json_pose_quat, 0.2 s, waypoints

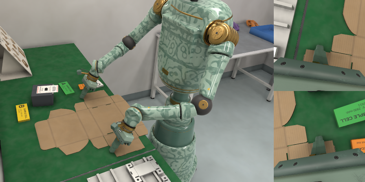R 548 -244 15, 50 1 -87, 1 -100 -1, 0. L 552 227 15, 51 0 -86, -2 -100 -1, 0. Base. Camera 895 988 880, -43 -73 -54, -88 46 7
{"right": {"position": [0.548, -0.244, 0.015], "rotation": [0.003, -0.966, -0.002, -0.258], "gripper": 0.000}, "left": {"position": [0.552, 0.227, 0.015], "rotation": [0.000, -0.964, 0.009, -0.264], "gripper": 0.000}, "base": [0.000, 0.000, 0.000]}

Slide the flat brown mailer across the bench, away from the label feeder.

{"right": {"position": [0.535, -0.243, 0.049], "rotation": [-0.045, -0.963, -0.038, -0.264], "gripper": 0.040}, "left": {"position": [0.538, 0.227, 0.048], "rotation": [0.049, -0.961, 0.049, -0.269], "gripper": 0.040}}
